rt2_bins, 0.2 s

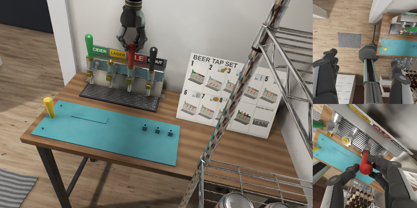R 646 -363 282, -1 0 -100, 63 -78 -1, 30, tips 0 -21 145, 23 14 144, 0 26 147, -23 14 145. L 537 144 543, 0 0 -100, 0 -100 0, 126, tips 0 76 145, 23 -74 147, 0 -74 147, -23 -74 147. Base. Camera -111 -552 671, 75 5 -66, 17 -98 12

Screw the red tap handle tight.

0 128 128 128 128 128 166 186 128 126 128 128 131 128 128 130 128 128 131 128 128 128 128 128 128 128 0 128 128 128 128 128 128 128 128 128 128 128 128 128 128 128
